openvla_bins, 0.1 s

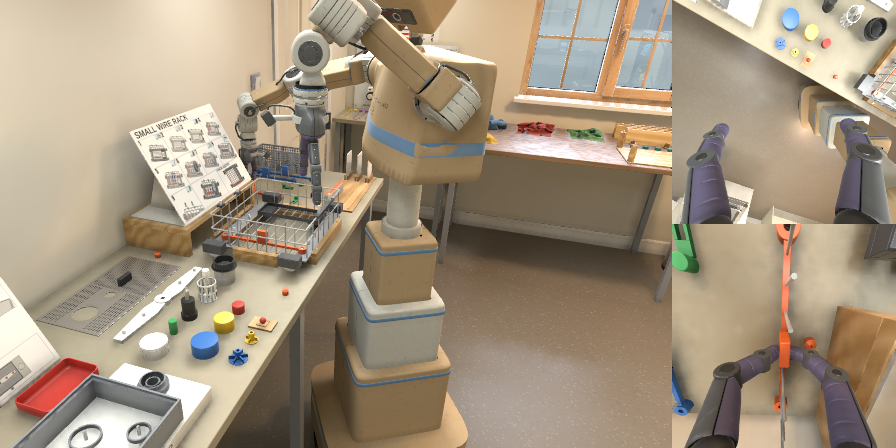R -330 -156 1872, -3 90 43, -30 40 -87, 5, tips 0 -11 145, 0 11 146. L -50 -79 920, -3 90 43, -22 -43 88, 126, tips 0 75 146, 0 -74 147. Base. Camera 725, 3 -90 -43

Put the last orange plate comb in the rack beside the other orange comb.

128 122 125 128 128 128 0 128 128 128 128 128 128 128 128 128 128 128 128 255 128 128 128 128 128 128 128 128 128
